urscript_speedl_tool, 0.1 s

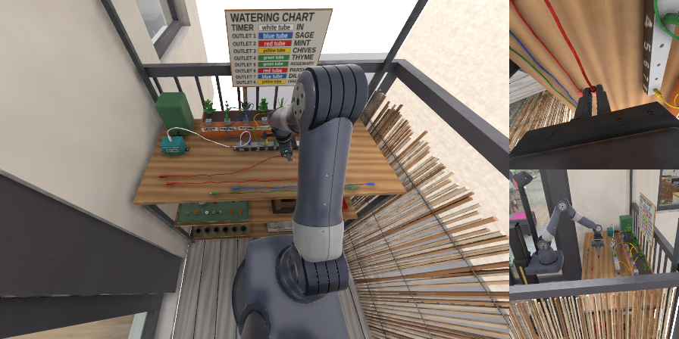R 160 602 505, 33 94 -2, 5 0 100, 11. Base. Camera 697, 0 81 58, 100 0 0

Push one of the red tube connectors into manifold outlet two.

speedl(in_tool([0.045, 0.047, -0.107, 0.04, 1.08, 0.41]), a=5)
rq_move(255)
set_base([0.000, 0.000, 0.00])
